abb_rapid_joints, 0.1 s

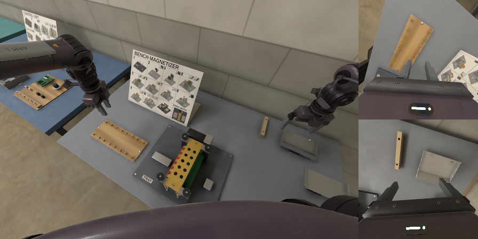R joints 112 80 -129 78 -74 7 105, 413 -567 960, 0 1 -100, -30 -95 0, 110. L joints 110 30 -133 74 -63 26 -148, 589 267 1003, 0 0 -100, 98 -19 0, 36. Torso joints 806. Base. Camera 129 -11 1508, 58 -7 -81, -12 -99 0
T_ROB_R: MoveAbsJ [112.4,80.2,-129.0,78.3,-74.2,7.3,105.1], vmax, fine, tool0;
T_ROB_R: g_MoveTo 109.9;
T_ROB_L: MoveAbsJ [110.5,30.1,-133.1,73.5,-63.2,25.7,-148.3], vmax, fine, tool0;
T_ROB_L: g_MoveTo 36.2;
Set_torso [806.5];
Set_base [0.0,0.0,0.0];

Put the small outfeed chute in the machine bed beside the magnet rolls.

T_ROB_R: MoveAbsJ [106.6,76.3,-128.9,66.5,-70.0,12.3,107.4], vmax, fine, tool0;
